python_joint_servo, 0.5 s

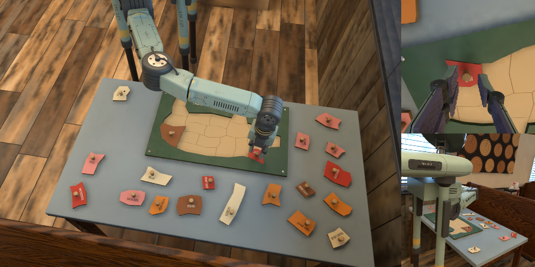R joints -20 95 -97 64 -82 86 -84, 627 508 65, 0 0 -100, -22 -98 0, 28. Torso joints 606. Base. Camera 1187 388 1069, -51 -8 -86, -16 99 0
arm.servo_j([-0.346, 1.660, -1.696, 1.121, -1.435, 1.495, -1.462])
arm.gripper.move(0.028)
torso.move(0.606)
base.move(0.000, 0.000, 0.000)

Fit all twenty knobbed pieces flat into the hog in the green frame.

arm.servo_j([-0.158, 1.679, -1.684, 1.193, -1.429, 1.504, -1.586])
